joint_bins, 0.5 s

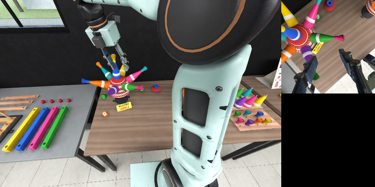R joints -15 13 25 80 -21 89 64, 454 198 398, 17 -22 -96, -43 -89 13, 61. Torso joints 342. Base. Camera 0 129 661, 70 -5 -71, -7 -100 0

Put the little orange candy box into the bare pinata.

79 162 146 106 102 144 224 112 128 128 128 128
